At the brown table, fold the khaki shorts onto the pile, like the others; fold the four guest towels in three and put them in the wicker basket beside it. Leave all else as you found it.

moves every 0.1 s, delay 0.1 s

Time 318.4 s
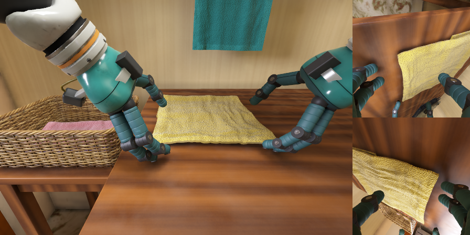C524 R542533319454577543500548413089t500447646i512555645m488552647e632475255 L492533315548577542501452588092t500553646i512438645m488449646e390488283 E500524

R511508482494501499500i500530491 L490505489495500502500i500483495e493493496
R511507482494500499500i500526492 L490504490495500502500i500489497e493491496
R510505484494500498500i500522494 L492502491495500502500i500496499
R508504487495501498500i500514496 L494500493495500501500i500503501
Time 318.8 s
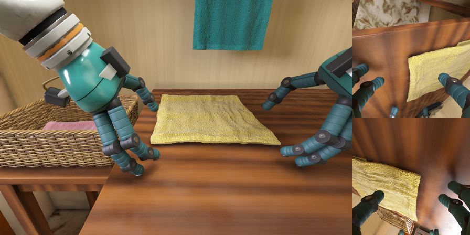C524 R546533313454581538499542409094t500447646i512565644m488552647e634470251 L489533311546581537501458591098t500553646i512427643m488449646e387484282 E500524

R505501492495501499500i500505499 L496497497495500501500i500515504
R503498496496501498500i500497501 L498496499495499502500i500521505
R501494502496501497500i500481505 L500494503495499503500i500519503
R498491506495501496500i500476505 L502491506495499504500i500512502
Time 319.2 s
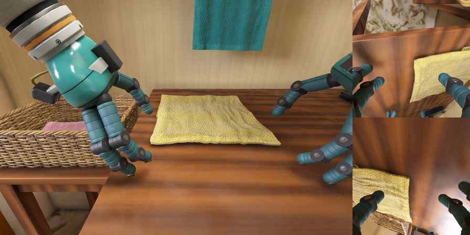C524 R549533308457585531499533406101t500447646i512578641m488552647e635467250 L486533309544585530501467594094t500553645i512436645m488449646e386482282 E500524

R497488509495501495500i500479504 L502488509495499505500
R497486511495502494500i500487502 L503486511495498506500
R497485513495502493500e489500523 L503485513495498507500i500501500
R497486514495502493500 L504486514495498508500
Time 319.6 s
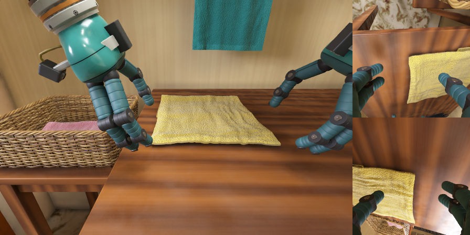C524 R548528311464590525499527404089t500447646i512554646m488552647e632469256 L487528312537590524501474596088t500553646i512448647m488449646e391477287 E500524

R496488515495502493500 L504488515495498508500
R496491516495502493500 L504490516495499507500e520487513
R496495516495501493500 L504495516496499506500
R496498516496501494500 L504499516496499506500
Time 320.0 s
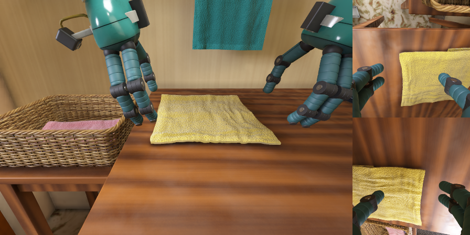C524 R547522318474595519499519402088t500447646i512552647m488552647e625469267 L488522318526595518501481598088t500553646i512448647m488449646e400472294 E500524

R496502517496501494500 L505503517496499506500
R495503519496501494500 L506503519496499506500
R494505521496501495500 L507505521496499506500
R493506523496501495500 L508506523496499505500
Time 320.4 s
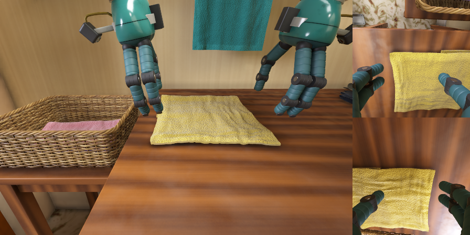C524 R545522325483598513499513401088t500447646i512552647m488552647e618471277 L490522326517598512501487599088t500553646i512448647m488449646e409471298 E500524

R493507523496501494500 L509506524496499505500
R493507523496500494500 L509506524497500505500
R493507523497500495500 L508507523497500505500
R493507522497501496500 L508507522497500505500
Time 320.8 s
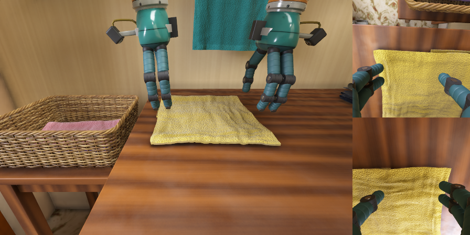C524 R542525335491599506499506400088t500447646i512552647m488552647e607473286 L494525336509599506501494600088t500553646i512448647m488449646e420471302 E500524

R494507520497501496500 L508507520497500505500
R494506519498500496500 L508507518498500504500
R495505516498500497500 L506505516498499503500
R496503512499500498500 L504504513499499502500
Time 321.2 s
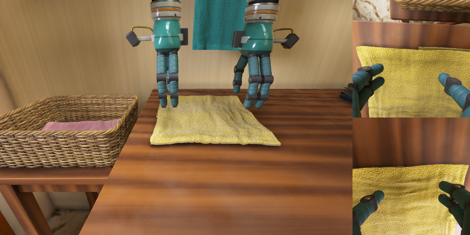C524 R540528344497600501499501400088t500447646i512552647m488552647e597474293 L497528344502600501502499600088t500553646i512448647m488449646e433471304 E500524

R498502507499500498500 L503502508500500502500
hold
L501501501500500500500
L500501500
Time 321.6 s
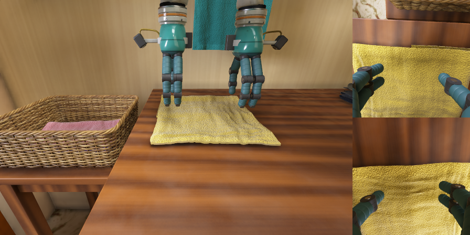C524 R539529347500600499499499400088t500447646i512552647m488552647e592474295 L498529348499600500501500600088t500553646i512448647m488449646e438470304 E500524

hold
R500502501 L500502500
R500505501 L500505500
R499509500501500500500 L500509500
